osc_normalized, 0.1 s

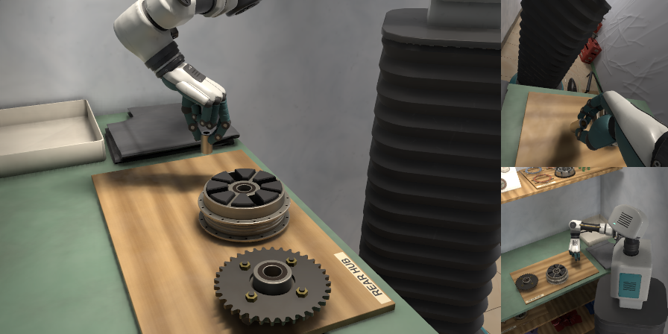R 331 -451 103, -1 0 -100, -10 100 0, 13, tips 16 32 124, 24 61 125, 6 59 125, -9 40 59, -21 40 53. Base. Camera 1164 -125 471, -86 -25 -44, -28 96 0

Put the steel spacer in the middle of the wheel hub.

[0.088, 0.081, 0.041, 0.001, 0.004, -0.113, 1.00, 0.000, 0.000, 0.000, 0.000, 0.000, 0.000, 0.000, 0.000, 0.000, 0.000, 0.000, 0.000, 0.000, 0.000, 0.000, 0.000, 0.000, 0.000]
